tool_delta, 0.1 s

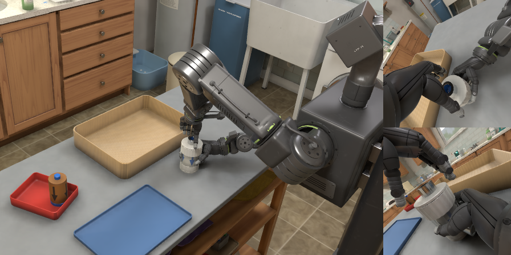R 94 954 1213, -62 28 -73, -76 0 65, 57, tips 13 6 105, 18 75 105, 3 76 105, -10 77 102, -23 74 92. L 98 880 1222, 2 99 -15, 12 -15 -98, 81, tips 13 10 103, 18 -89 104, 4 -89 105, -11 -90 102, -23 -88 86. Base. Camera 1800, 6 56 82, 99 -11 0

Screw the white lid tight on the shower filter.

R500500500500500500485t501537492i500481499m500490499r501493500l500497501 L498498500501507449500t500500501i500500500m500500500r500500500l500500500 B500500500
